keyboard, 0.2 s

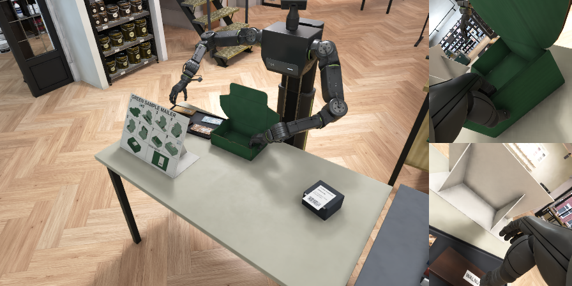R -239 877 1505, -12 99 -11, -71 -16 -69, 70, tips 12 -2 104, 17 81 105, 3 81 105, -11 81 103, -23 80 90. L 168 974 1177, -11 99 9, 77 14 -62, 4, tips 12 -31 104, 16 -48 105, 3 -48 105, -10 -49 101, -22 -50 92. Base. Camera 1023, -3 62 78, 100 5 0

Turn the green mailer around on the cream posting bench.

R> d1 r1 w2 L> d1 x4 thumb -1 0 1
